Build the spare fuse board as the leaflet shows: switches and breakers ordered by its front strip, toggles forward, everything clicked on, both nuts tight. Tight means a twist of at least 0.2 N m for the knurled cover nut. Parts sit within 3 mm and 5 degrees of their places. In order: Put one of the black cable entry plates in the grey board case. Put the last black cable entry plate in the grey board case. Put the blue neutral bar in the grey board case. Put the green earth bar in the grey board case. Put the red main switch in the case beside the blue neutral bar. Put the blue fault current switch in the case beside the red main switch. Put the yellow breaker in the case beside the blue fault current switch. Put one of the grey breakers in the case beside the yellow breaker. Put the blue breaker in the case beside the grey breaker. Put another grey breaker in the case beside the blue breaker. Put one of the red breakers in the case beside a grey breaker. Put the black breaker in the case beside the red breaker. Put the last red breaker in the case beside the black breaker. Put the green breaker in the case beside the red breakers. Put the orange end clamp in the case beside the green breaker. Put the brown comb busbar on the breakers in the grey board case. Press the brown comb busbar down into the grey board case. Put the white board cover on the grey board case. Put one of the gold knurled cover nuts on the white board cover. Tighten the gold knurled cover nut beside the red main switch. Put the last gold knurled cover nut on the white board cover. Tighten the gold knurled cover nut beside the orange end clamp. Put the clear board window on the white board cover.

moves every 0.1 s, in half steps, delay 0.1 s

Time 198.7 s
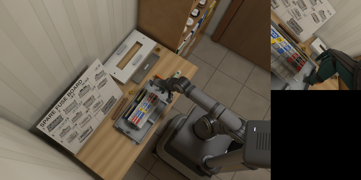C569 R538794370500600502420499559039t513504605i512574606m505537562e618743302

B509440500
B509437500
B508438501
B508443501
B507451500
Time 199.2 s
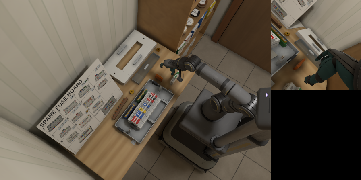C569 R555794401500600502419499559039t513504605i512574606m505537562e635743334

B506461500
B504474500
R499500499 B502488500
hold
hold
